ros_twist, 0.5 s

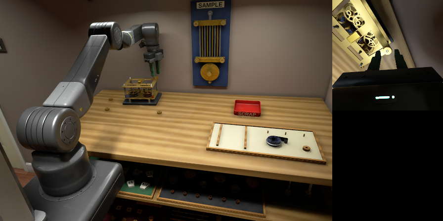R 828 -35 142, 0 0 -100, 93 -38 0, 34. Base. Camera -379 -474 592, 84 28 -47, 27 -96 -8

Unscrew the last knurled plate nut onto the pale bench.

twist: {linear: {x: -0.001, y: 0.003, z: -0.017}, angular: {x: 0.00, y: 0.00, z: 0.00}}
gripper: {position: 0.034}
cmd_vel: {linear: {x: 0.000, y: 0.000}, angular: {z: 0.000}}
